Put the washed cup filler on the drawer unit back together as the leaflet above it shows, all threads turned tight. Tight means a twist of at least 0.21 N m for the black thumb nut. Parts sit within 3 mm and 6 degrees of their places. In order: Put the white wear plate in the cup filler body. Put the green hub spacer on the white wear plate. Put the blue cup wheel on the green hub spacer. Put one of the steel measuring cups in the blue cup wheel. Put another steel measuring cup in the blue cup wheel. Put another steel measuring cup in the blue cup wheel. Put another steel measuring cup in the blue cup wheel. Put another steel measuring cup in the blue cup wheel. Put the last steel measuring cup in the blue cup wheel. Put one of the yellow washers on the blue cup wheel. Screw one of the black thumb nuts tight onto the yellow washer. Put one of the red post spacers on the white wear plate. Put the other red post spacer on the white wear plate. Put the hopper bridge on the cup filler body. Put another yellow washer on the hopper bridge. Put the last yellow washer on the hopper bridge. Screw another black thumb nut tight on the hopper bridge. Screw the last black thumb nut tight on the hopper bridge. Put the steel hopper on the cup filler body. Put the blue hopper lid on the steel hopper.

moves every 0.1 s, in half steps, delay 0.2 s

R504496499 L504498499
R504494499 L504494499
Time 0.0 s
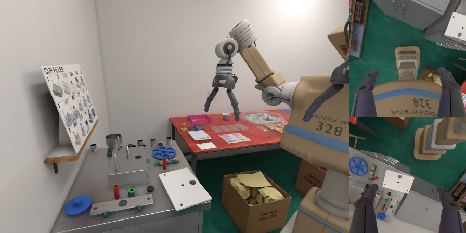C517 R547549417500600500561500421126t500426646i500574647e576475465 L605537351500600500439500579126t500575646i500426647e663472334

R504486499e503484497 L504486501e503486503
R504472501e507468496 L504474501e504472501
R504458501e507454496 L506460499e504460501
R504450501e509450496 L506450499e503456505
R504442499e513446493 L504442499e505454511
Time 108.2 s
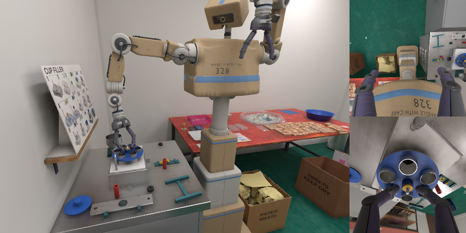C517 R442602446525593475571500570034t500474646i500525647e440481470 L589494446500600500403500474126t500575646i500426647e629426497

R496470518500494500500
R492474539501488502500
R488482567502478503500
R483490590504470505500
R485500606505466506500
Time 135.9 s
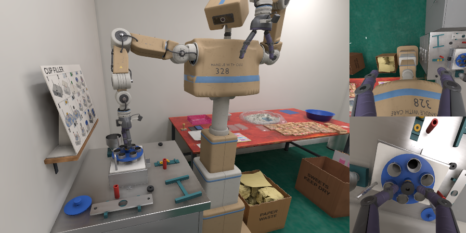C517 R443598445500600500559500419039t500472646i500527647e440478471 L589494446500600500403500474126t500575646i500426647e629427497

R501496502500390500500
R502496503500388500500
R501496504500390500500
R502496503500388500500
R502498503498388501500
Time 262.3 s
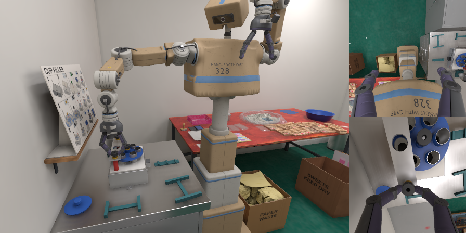C517 R437594418500600500600500493022t500481646i500520646e441497465 L589494446500600500403500474126t500575646i500426647e629426497

R504496502499612498500
R504496502500612500500
R504496502500612500500
R502496503500610500500
R501496502497612500500
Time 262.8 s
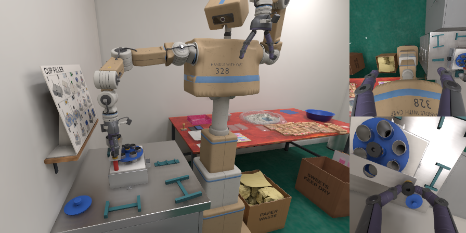C517 R437594419500600500547500412022t500481646i500520646e441498465 L589494446500600500403500474126t500575646i500426647e629426497

R501496502498614501500
R501496502500614500500
R501496502500614500500
R501496502500614500500
R501494502498606501500
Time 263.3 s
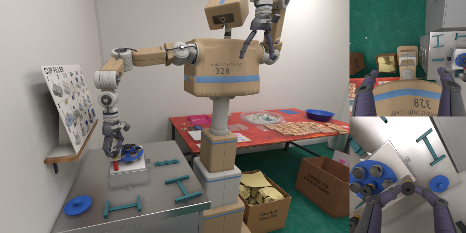C517 R437594419500600500452500413022t500481646i500520646e441498465 L589494446500600500403500474126t500575646i500426647e629426497

R501494504498566501500
R501496504498526501500
hold
hold
R500496503500504500500t500509497i500489496
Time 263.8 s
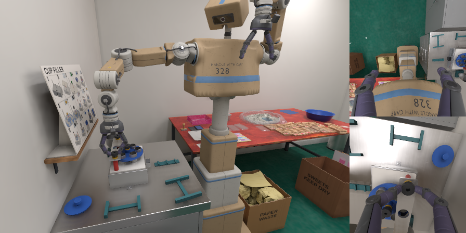C517 R437594418500600500406500465023t500481646i500520646e441498466 L589494446500600500403500474126t500575646i500426647e629426497

R500496503500500500500t500503499i500496499
R502494503500460500500t500499500i500501500
R502494503500414500500t500497500i500503500
R502496503500390500500t500496500i500505500
R501496504500386500500t500492500i500507500
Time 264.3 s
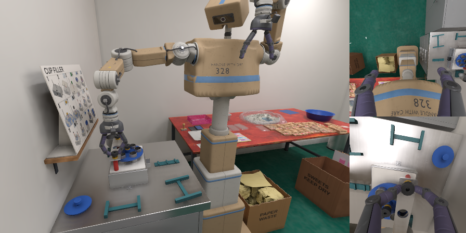C517 R437594418500600500410500457025t500479646i500521646e441498466 L589494446500600500403500474126t500575646i500426647e629426497

R501496504500384500500t500493499i500504500
R502496506500384500500t500496499
R504496505500384500500t500500499
R502496503500386500500t500501500
R502496503500386500500
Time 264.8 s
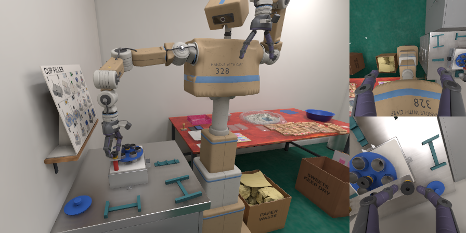C517 R437594418500600500489500401040t500471646i500527646e441498466 L589494446500600500403500474126t500575646i500426647e629426497

R502496503500384500500
R502496503500386500500
R502498503500384500500
R502496503498386501500
R502496503498384501500
